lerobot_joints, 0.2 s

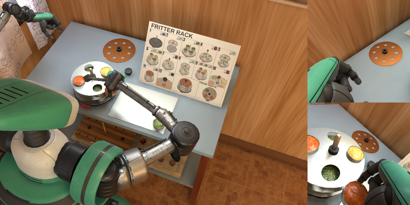R joints 85 37 -78 118 56 -71 61, 460 24 129, -7 15 -99, 91 40 -1, 31, tips 15 15 124, 15 78 125, 7 45 63, -10 42 56, -22 42 51. L joints 72 67 -45 79 95 -71 2, 583 384 204, -6 -33 -94, -99 17 0, 21, tips 14 -21 124, 15 -72 125, 6 -43 74, -10 -40 66, -22 -39 59. Torso joints 231. Base. Camera -187 -507 1213, 51 25 -83, 43 -90 -1
{"right_j1.pos": 84.6, "right_j2.pos": 37.3, "right_j3.pos": -78.0, "right_j4.pos": 118.1, "right_j5.pos": 56.2, "right_j6.pos": -70.7, "right_j7.pos": 61.1, "right_grip.pos": 32, "right_thumb_x.pos": 15.3, "right_thumb_y.pos": 15.2, "right_thumb_z.pos": 124.2, "right_index_x.pos": 15.3, "right_index_y.pos": 78.2, "right_index_z.pos": 125.5, "right_middle_x.pos": 6.5, "right_middle_y.pos": 44.5, "right_middle_z.pos": 62.9, "right_ring_x.pos": -10.3, "right_ring_y.pos": 41.5, "right_ring_z.pos": 56.3, "right_little_x.pos": -21.8, "right_little_y.pos": 41.6, "right_little_z.pos": 51.2, "left_j1.pos": 72.2, "left_j2.pos": 67.2, "left_j3.pos": -45.5, "left_j4.pos": 78.7, "left_j5.pos": 95.4, "left_j6.pos": -71.3, "left_j7.pos": 2.1, "left_grip.pos": 22, "left_thumb_x.pos": 14.4, "left_thumb_y.pos": -21.3, "left_thumb_z.pos": 124.1, "left_index_x.pos": 15.3, "left_index_y.pos": -72.2, "left_index_z.pos": 125.2, "left_middle_x.pos": 6.5, "left_middle_y.pos": -43.3, "left_middle_z.pos": 74.1, "left_ring_x.pos": -9.8, "left_ring_y.pos": -40.1, "left_ring_z.pos": 65.6, "left_little_x.pos": -21.6, "left_little_y.pos": -39.3, "left_little_z.pos": 59.5, "t1.pos": 231.1, "forward.pos": 0.0, "left.pos": 0.0, "turn_left.pos": 0.0}

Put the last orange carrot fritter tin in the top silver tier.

{"right_j1.pos": 86.7, "right_j2.pos": 27.3, "right_j3.pos": -79.9, "right_j4.pos": 113.2, "right_j5.pos": 52.8, "right_j6.pos": -74.4, "right_j7.pos": 68.1, "right_grip.pos": 16, "right_thumb_x.pos": 16.3, "right_thumb_y.pos": 30.9, "right_thumb_z.pos": 121.6, "right_index_x.pos": 16.3, "right_index_y.pos": 62.5, "right_index_z.pos": 122.6, "right_middle_x.pos": 6.5, "right_middle_y.pos": 44.6, "right_middle_z.pos": 62.8, "right_ring_x.pos": -10.2, "right_ring_y.pos": 43.5, "right_ring_z.pos": 55.4, "right_little_x.pos": -21.1, "right_little_y.pos": 40.8, "right_little_z.pos": 51.6, "left_j1.pos": 72.2, "left_j2.pos": 67.2, "left_j3.pos": -45.5, "left_j4.pos": 78.7, "left_j5.pos": 95.5, "left_j6.pos": -71.2, "left_j7.pos": 2.1, "left_grip.pos": 23, "left_thumb_x.pos": 14.5, "left_thumb_y.pos": -21.1, "left_thumb_z.pos": 124.1, "left_index_x.pos": 15.3, "left_index_y.pos": -72.0, "left_index_z.pos": 125.1, "left_middle_x.pos": 6.4, "left_middle_y.pos": -43.6, "left_middle_z.pos": 73.4, "left_ring_x.pos": -9.9, "left_ring_y.pos": -39.4, "left_ring_z.pos": 65.0, "left_little_x.pos": -21.1, "left_little_y.pos": -39.0, "left_little_z.pos": 59.5, "t1.pos": 231.4, "forward.pos": 0.1, "left.pos": 0.0, "turn_left.pos": 0.0}
